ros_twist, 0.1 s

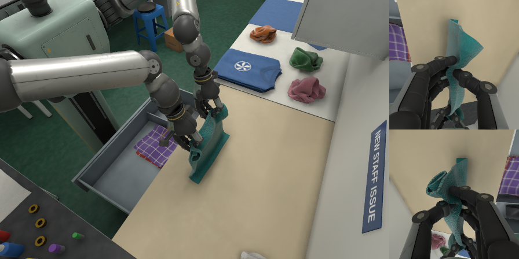R 621 -47 993, 26 7 -96, -96 2 -26, 3, tips 0 -6 143, 23 0 143, 0 15 148, -23 5 146. L 617 102 992, 25 -7 -97, 97 2 25, 2, tips 0 6 142, 23 -5 144, 0 -14 147, -23 -8 145. Base. Camera 832 -357 1592, -32 49 -81, 87 49 -4

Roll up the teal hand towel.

right_twist: {linear: {x: 0.047, y: -0.003, z: 0.080}, angular: {x: 0.01, y: -0.25, z: -0.02}}
right_gripper: {position: 0.000}
right_thumb: {thumb_x: 0.000, thumb_y: 0.000, thumb_z: 0.000}
right_index: {index_x: 0.000, index_y: 0.000, index_z: 0.000}
right_middle: {middle_x: 0.000, middle_y: 0.000, middle_z: 0.000}
right_ring: {ring_x: 0.000, ring_y: 0.000, ring_z: 0.000}
left_twist: {linear: {x: 0.048, y: 0.002, z: 0.080}, angular: {x: -0.01, y: -0.24, z: 0.02}}
left_gripper: {position: 0.000}
left_thumb: {thumb_x: 0.000, thumb_y: 0.000, thumb_z: 0.000}
left_index: {index_x: 0.000, index_y: 0.000, index_z: 0.000}
left_middle: {middle_x: 0.000, middle_y: 0.000, middle_z: 0.000}
left_ring: {ring_x: 0.000, ring_y: 0.000, ring_z: 0.000}
cmd_vel: {linear: {x: 0.000, y: 0.000}, angular: {z: 0.00}}
